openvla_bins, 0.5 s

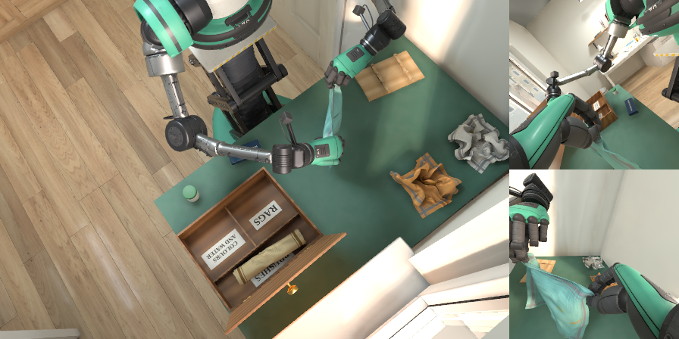R 223 -79 1214, 30 -13 95, 94 -10 -31, 0, tips 15 39 126, 24 50 125, 8 50 127, -10 43 56, -22 42 51. L 230 -257 1250, -21 52 83, 82 -37 44, 0, tips 16 -45 121, 23 -53 124, 6 -53 124, -10 -43 56, -22 -42 51. Base. Camera 2203, -12 -33 -93

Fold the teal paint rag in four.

124 117 105 94 139 109 0 128 128 128 128 128 128 128 128 128 128 128 128 128 128 128 126 136 151 129 128 117 0 128 128 128 128 128 128 128 128 128 128 128 128 128 128 128 128 128 128
